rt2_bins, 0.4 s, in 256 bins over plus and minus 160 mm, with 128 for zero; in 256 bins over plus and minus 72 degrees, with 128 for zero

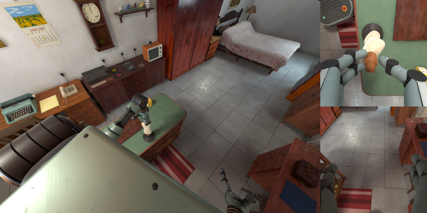R 329 -298 304, 85 -18 -50, -23 -97 -3, 126, tips 0 -75 146, 12 74 147, -12 74 147. L 410 320 276, 1 0 -100, 38 92 0, 18, tips 0 18 144, 12 -19 146, -12 -16 145. Base. Head 30 52. Camera 117 12 967, 53 32 -78, 50 -87 -1

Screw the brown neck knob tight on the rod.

0 128 128 128 128 128 128 0 128 128 128 128 128 128 128 128 128 128 128 128 128 128 128 214 128 128 128 128 129 128 128 127 128 128 128 128 128 128
